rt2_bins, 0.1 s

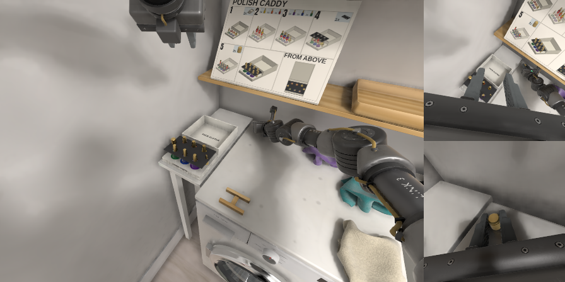R 870 -284 18, 89 5 -46, 5 -100 0, 19. L 565 37 469, 78 -8 -63, -11 -99 -1, 35. Base. Head -3 41. Camera 134 -4 558, 75 -4 -66, -5 -100 0

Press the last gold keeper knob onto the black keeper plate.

0 126 128 130 128 128 128 234 128 128 128 128 128 128 174 128 128 128 128 128
